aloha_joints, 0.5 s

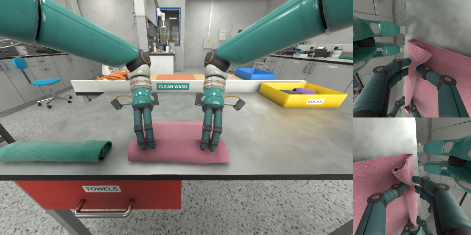R joints 90 24 -105 45 139 -91 -145, 443 -80 842, -61 16 -78, -78 5 62, 8, tips 0 -17 144, 12 8 146, -12 8 147. L joints 87 23 -96 42 131 -94 -143, 448 75 841, -60 -16 -78, 78 6 -62, 9, tips 0 16 144, 12 -10 146, -12 -10 146. Torso joints 483. Base. Head 0 30. Camera 199 0 1064, 87 0 -50, 0 -100 0
[1.521, 0.401, -1.675, 0.728, 2.285, -1.647, -2.504, 0.07, 0.000, 0.016, 0.144, 0.012, -0.010, 0.146, -0.012, -0.010, 0.146, 1.577, 0.424, -1.831, 0.789, 2.428, -1.586, -2.538, 0.06, 0.000, -0.017, 0.144, 0.012, 0.008, 0.146, -0.012, 0.008, 0.147, 0.483, 0.000, 0.000, 0.000, 0.000, 0.524]

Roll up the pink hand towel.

[1.612, 0.566, -1.747, 1.121, 2.168, -1.315, -2.363, 0.34, 0.000, 0.031, 0.145, 0.012, -0.029, 0.146, -0.012, -0.030, 0.147, 1.679, 0.566, -1.880, 1.147, 2.282, -1.252, -2.409, 0.34, 0.000, -0.031, 0.145, 0.012, 0.029, 0.147, -0.012, 0.030, 0.146, 0.483, 0.000, 0.000, 0.000, 0.000, 0.525]
